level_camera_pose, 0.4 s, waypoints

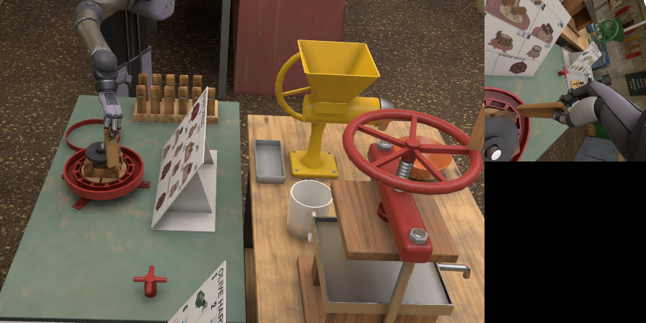R -324 964 1384, -22 97 -12, 52 1 -86, 9, tips 12 28 105, 21 49 106, 5 51 105, -8 34 54. Base. Camera 1225, 4 60 80, 100 -6 0
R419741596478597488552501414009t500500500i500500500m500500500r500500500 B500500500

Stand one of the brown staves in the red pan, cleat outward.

R418741595478597487552500414000t500504499i499497499m500498499
